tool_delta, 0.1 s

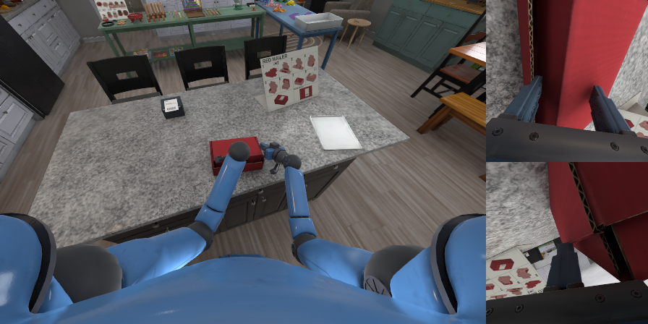R 102 652 561, -46 41 79, -89 -24 -40, 0. L -25 638 481, -6 84 54, -9 -54 84, 68. Base. Head 0 55. Camera 1758, 0 82 57, 100 0 0

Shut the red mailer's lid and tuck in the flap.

R509497505501503499500 L504488490504500501501 B500500500
